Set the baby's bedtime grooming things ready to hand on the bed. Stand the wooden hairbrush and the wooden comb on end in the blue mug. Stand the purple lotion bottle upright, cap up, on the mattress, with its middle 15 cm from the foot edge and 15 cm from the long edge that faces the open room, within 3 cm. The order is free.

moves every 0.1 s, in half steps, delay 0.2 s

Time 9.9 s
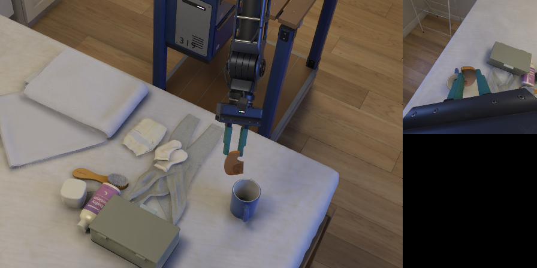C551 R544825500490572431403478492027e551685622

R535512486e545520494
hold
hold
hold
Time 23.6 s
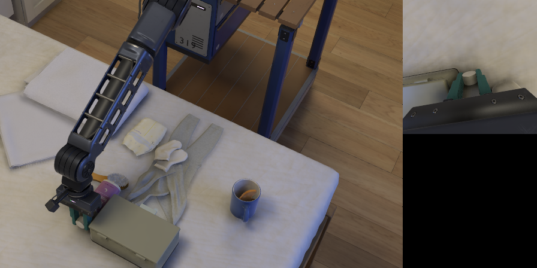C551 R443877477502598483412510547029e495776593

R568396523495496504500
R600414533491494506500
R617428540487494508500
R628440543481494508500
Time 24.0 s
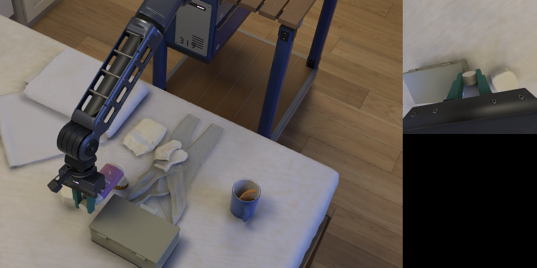C551 R449857479502598481412511546029e503752593

R632448544478494509500
R635454543477492510500
R638458543476492509500
R638462543472492511500
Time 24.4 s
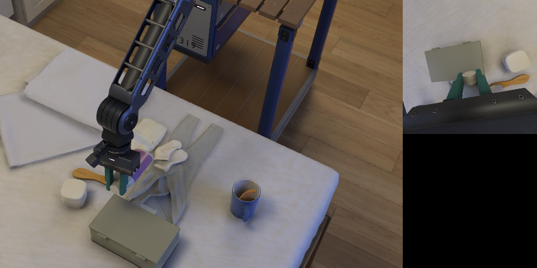C551 R470845486497595469410511541029e520723598

R636464542469494512500
R638468543468494513500
R639470541466494512500
R638474543463494512500
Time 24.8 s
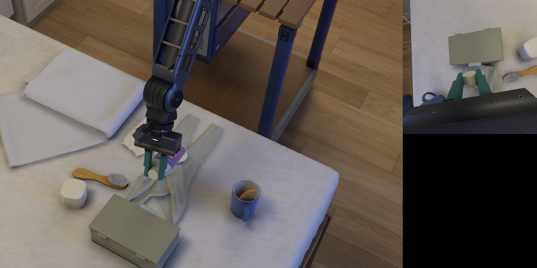C551 R494839493493588453407511535028e530702608

R639474541460494513500
R639476541456494515500
R640478540454494515500
R640482543450494517500
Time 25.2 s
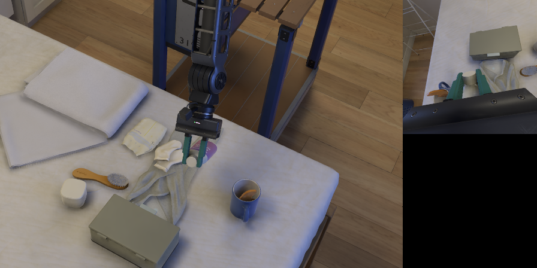C551 R519834501487574434405510530028e528692616

R640484543447496518500
R642490544446496519500e574544461
R640496543443498520500
R638504543440498520500
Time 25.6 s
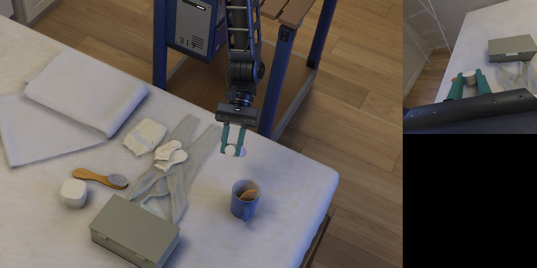C551 R544830508483550415403508523028e531692616

R634512545440498520500
R620524540444498518500
R604536535450500517500
R574550525460502513500
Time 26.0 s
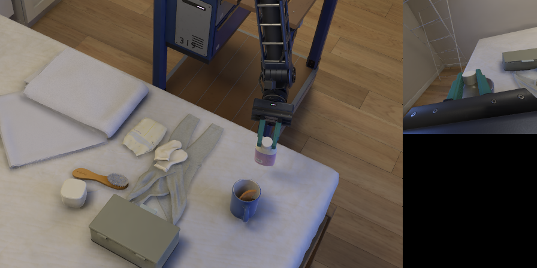C551 R568831516481516403402504520028e548705607

R551560518474502508500
R524558508486500505500
R510548503
R502532501
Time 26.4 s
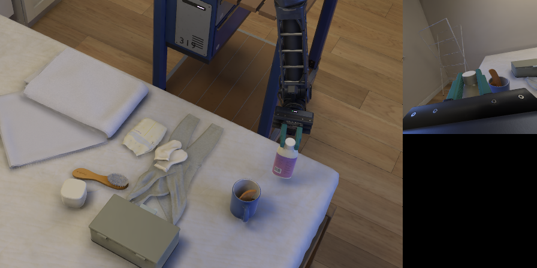C551 R583838521481489402402500519028e565724598

R500518500
R500510500
R498504499498500499500
hold
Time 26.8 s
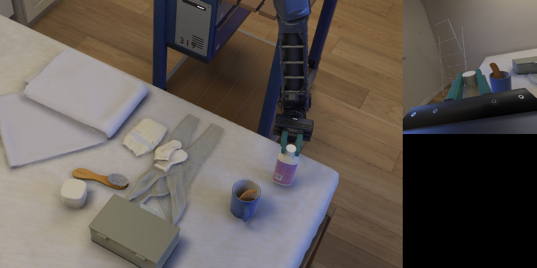C551 R585845521481487403402500519028e567732596

hold
hold
hold
R500502500
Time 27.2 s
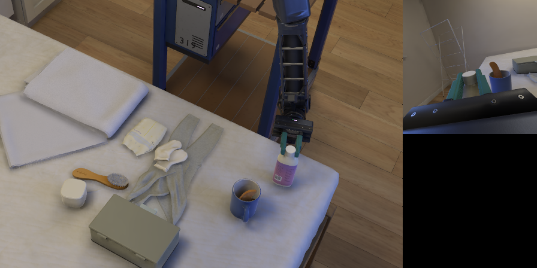C551 R585846521481486403402501519028e567733595

R500506500
R500510500
R500510500
R500510500
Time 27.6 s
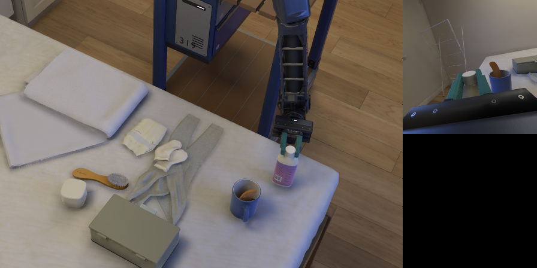C551 R585846521481486403402500519028e567733595

R500510500
R500498500
hold
hold
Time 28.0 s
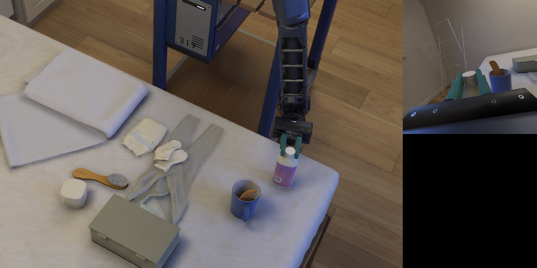C551 R585847521481486403402500519028e568735595

R500500500
hold
hold
R500500500500500500524
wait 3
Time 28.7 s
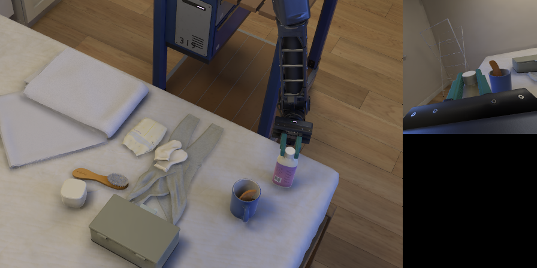C551 R585847521481486403402500519028e568734595

hold
hold
hold
hold
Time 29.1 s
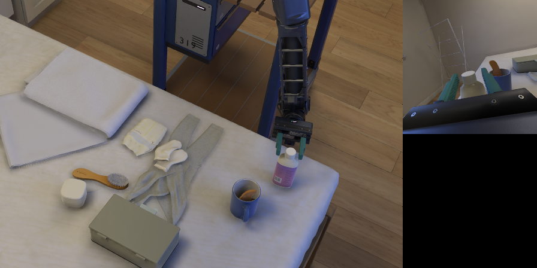C551 R585847521481486403402500519052e568734595

R503502522
R505504546503502500500
R502506581512504487500
R485502596524506475500
R436498575536512462500
R388498536542518457504
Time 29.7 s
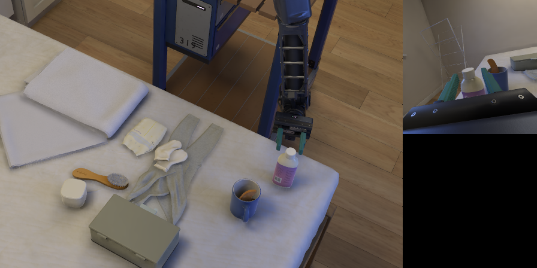C551 R585848528480489403402502520052e568733595

R351500499543524452500
R344504485543528452507
R342508477542532454500e342422541
R344510475542536457505e354432548
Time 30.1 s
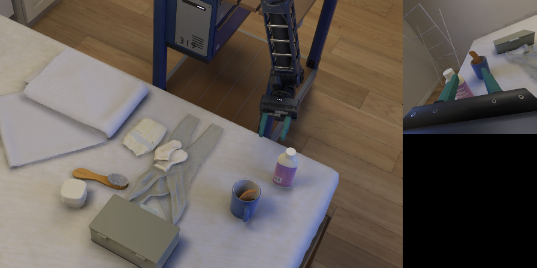C551 R570848537472517406407520531052e549719599

R345514474540542460500e372446547
R348514473539546464503e395456544
R347516471537550468500
R347514471534552471503
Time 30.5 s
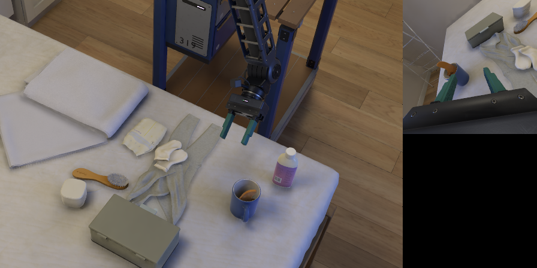C551 R542850533462548421424532556062e523706606

R349516472534556475500
R350516470533558480503e446516505
R353520470531560486500e442538491
R350524470530560490500e433562482
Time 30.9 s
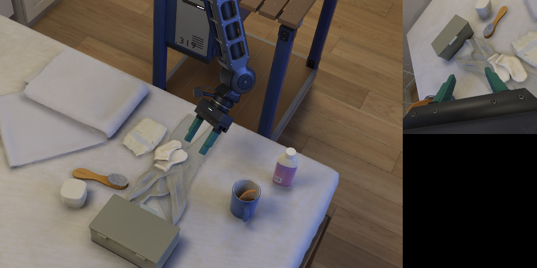C551 R515853528452570448452529583068e510703611

R353528473530562497500e438582473
R353530473528562503500e442600467
R363538473525558506500e454616458
R376546475520552510500
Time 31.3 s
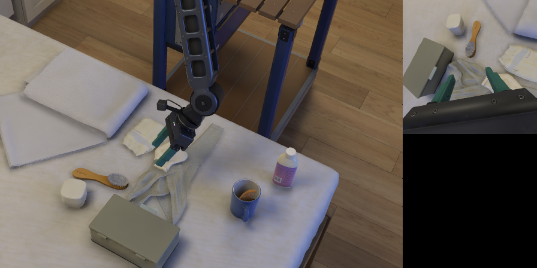C551 R488857523444581482488514598071e499712609

R410548480514536508500
R447542488508520506500
R478526493
hold
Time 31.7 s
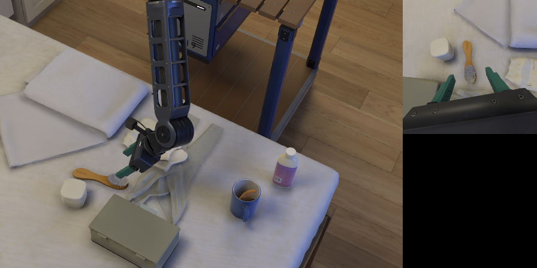C551 R466864518440579512520501598071e492732602

hold
hold
R502514501499500502492
R502528501
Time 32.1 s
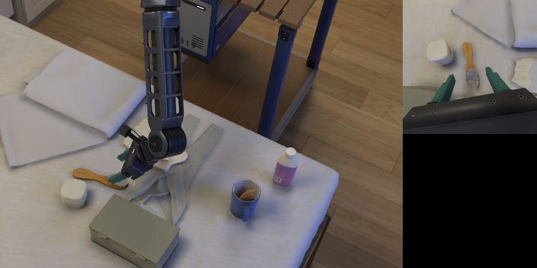C551 R463868517439578515523500597071e492737601

R504550501
R503558500
R502562501
R499552502500500500500
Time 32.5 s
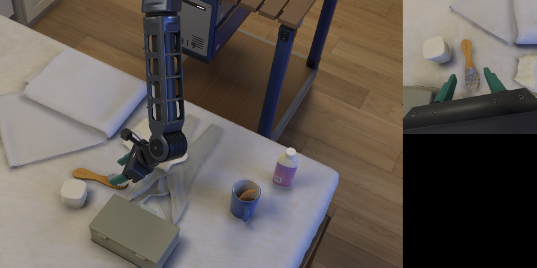C551 R463873517439578515523500597063e492740599

R499538502
R500522500
R500510500
hold
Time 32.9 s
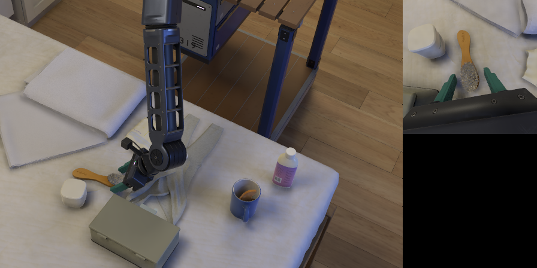C551 R463882518439578515523500597063e492747597

hold
R500500500500500500460
R502500501500500500460
R502500501500500500460
hold
R500500500500500500460
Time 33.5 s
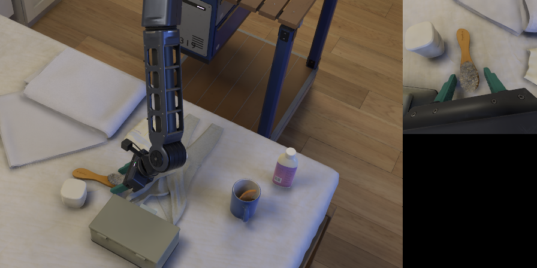C551 R463883518439578515523500597063e492748597

R500500500500500500460
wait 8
R500492500
R500480500
R501452498496500499500
R504428498488502496500
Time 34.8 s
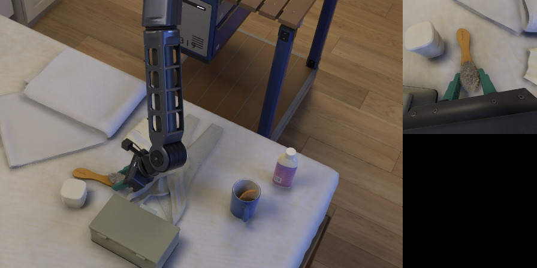C551 R464883518439578515523500597040e492748597

R510408493468506493500
R518402489448508489500
R531402486435510484500
R538404486430512480500
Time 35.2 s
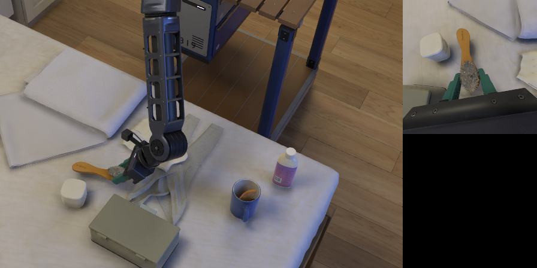C551 R464872517440580509524507597040e491738601

R547408488431514476500
R555408486432514474500
R565410486436514469500
R574410488435514466500e507414558
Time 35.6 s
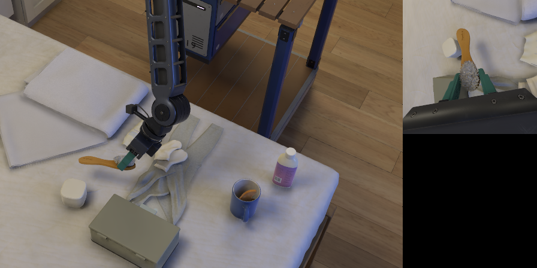C551 R470855515448583479534542584040e491714611

R584414488439516462500e483432560
R591416488440516457500e456454559
R601422488443516452500e434474555
R608426489446516449500e417496550
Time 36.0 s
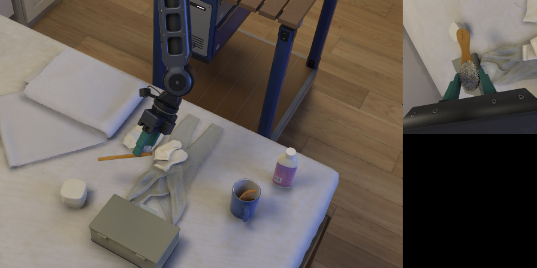C551 R483840512461578451551563559040e493698621

R618430489450516447500e407518540
R625436486453516442500
R632444487458516439500
R638454489464514435500
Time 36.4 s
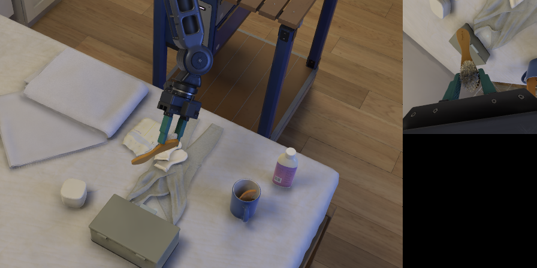C551 R502826511476567430574559532040e481695630

R644464491469514432500
R646478492474512431500
R648496493484510438500
R638512493490508450500
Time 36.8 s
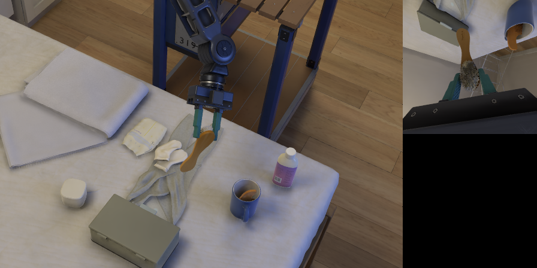C551 R526818509493556417594532514040e466706632

R612520494494504471500
R575522496
R541514498498500496500
hold
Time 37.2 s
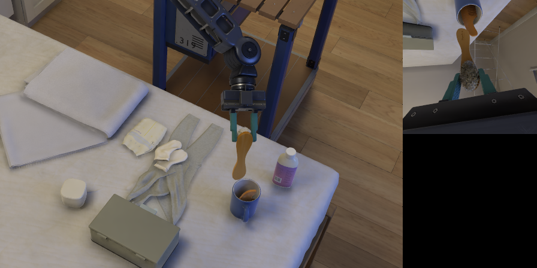C551 R551818508505549413600501507040e461725623

hold
hold
hold
R499516502
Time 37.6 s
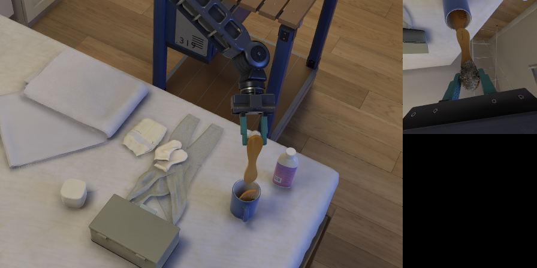C551 R556820508506548413600500507040e463729620

R499536502
R500564503
R500582503
R500592503
R498594503
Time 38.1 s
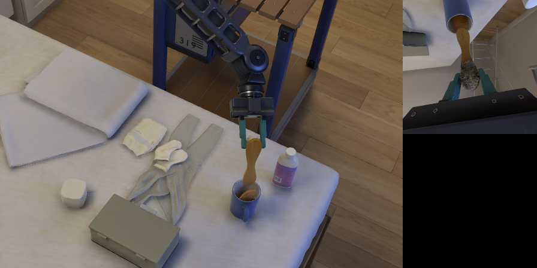C551 R556825508506549413600500507040e462733619

R500582503
R500570503
R499548502
R500530500
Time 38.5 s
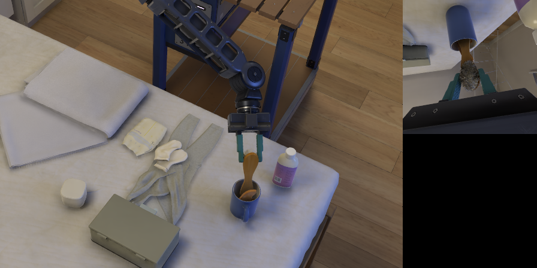C551 R556842508506549413600500507040e461747615

R500514500
hold
hold
hold
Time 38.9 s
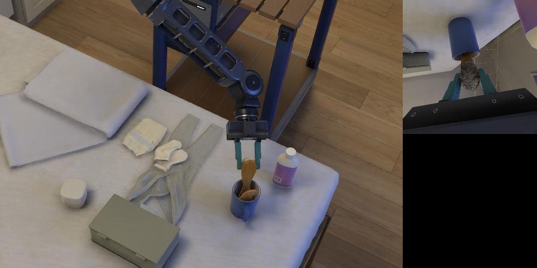C551 R556848508506548413600500507040e461753613

hold
R500502500
R500506500
R500510500
R500510500
R500510500
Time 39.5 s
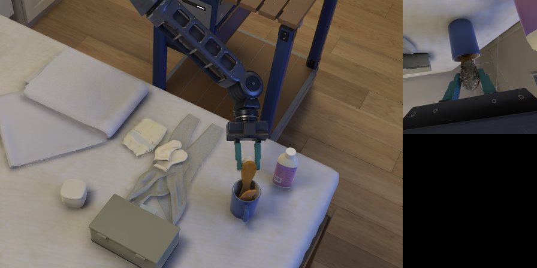C551 R556849508506549413600500507040e461753613

R500500500
hold
hold
hold
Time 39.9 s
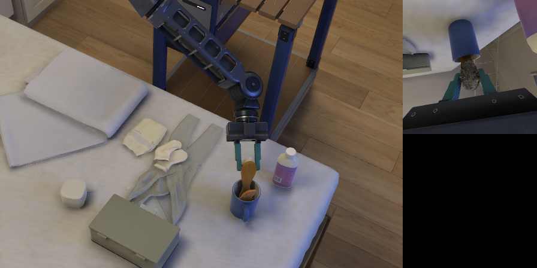C551 R556850508506548413600500507040e461754613

hold
hold
R500500500500500500516
hold
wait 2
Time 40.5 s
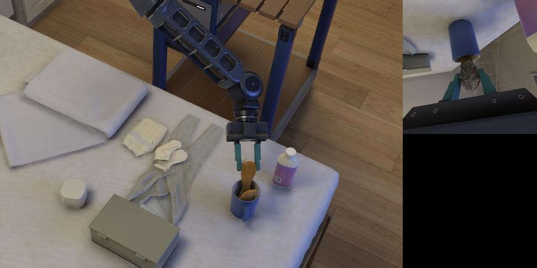C551 R556850508506548413600500507042e461754613

hold
hold
R499492514
R498482529
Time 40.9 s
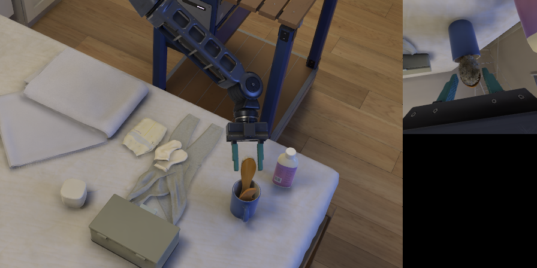C551 R556850508506548413600500507056e461754613

R496466552
R494454568500500500509
R494440578
R495432576500500500517
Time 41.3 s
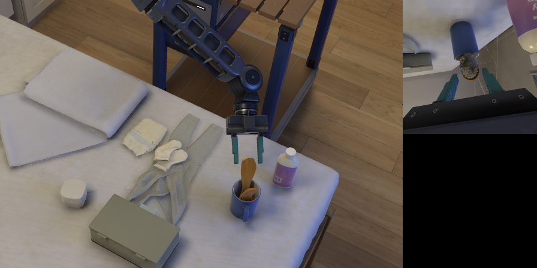C551 R555846514506548413600500507056e459751615

R493428570
R495430564500500500518
R496444549
R499460534
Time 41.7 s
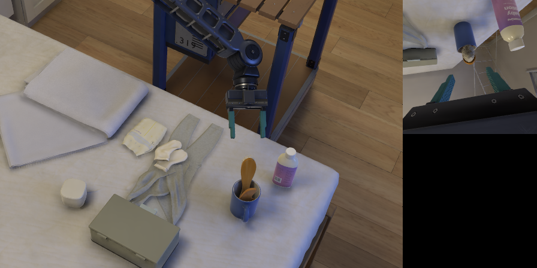C551 R554834528506548413600500507075e454741622

R501478516
hold
hold
R500500500
